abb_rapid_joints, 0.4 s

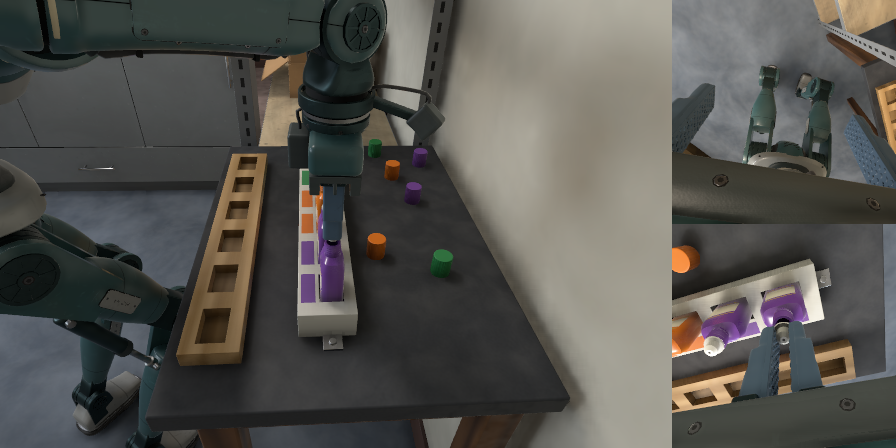R joints 77 137 -87 115 -83 81 -148, 108 -587 143, 0 0 -100, -82 -57 0, 11. L joints 151 25 -120 87 -37 97 -130, 398 124 439, 0 0 -100, 0 -100 0, 110. Torso joints 372. Base. Camera -197 -791 420, 67 44 -60, 56 -83 3
T_ROB_R: MoveAbsJ [76.8,137.0,-86.7,114.6,-83.4,81.0,-147.6], vmax, fine, tool0;
T_ROB_R: g_MoveTo 10.5;
T_ROB_L: MoveAbsJ [151.0,24.7,-119.8,86.6,-37.4,97.1,-129.8], vmax, fine, tool0;
T_ROB_L: g_MoveTo 110.0;
Set_torso [371.7];
Set_base [0.0,0.0,0.0];

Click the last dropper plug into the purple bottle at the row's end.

T_ROB_R: MoveAbsJ [77.1,136.0,-90.9,114.1,-85.2,77.4,-147.4], vmax, fine, tool0;
T_ROB_R: g_MoveTo 6.5;
T_ROB_L: MoveAbsJ [150.8,24.3,-119.7,86.2,-37.4,97.1,-129.7], vmax, fine, tool0;
